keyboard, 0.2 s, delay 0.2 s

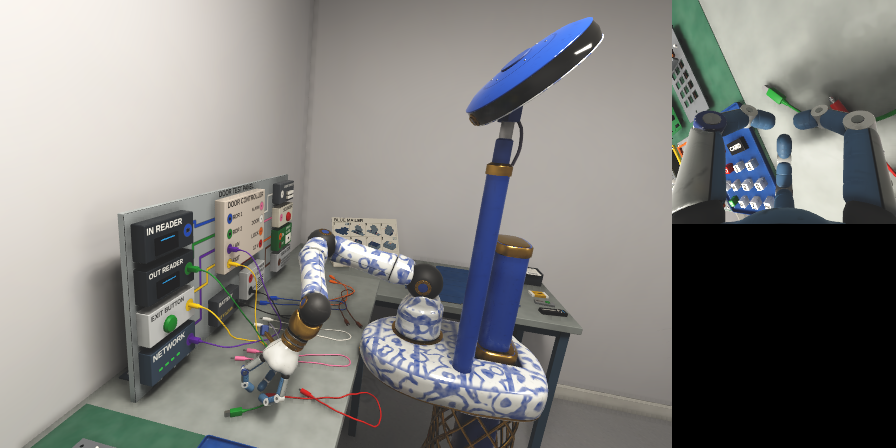R -143 609 723, -50 85 -14, 82 52 24, 23, tips 0 -19 132, 17 10 132, -17 10 132. Base. Camera 663, 2 24 97, 100 -8 0

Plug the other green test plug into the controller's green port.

-
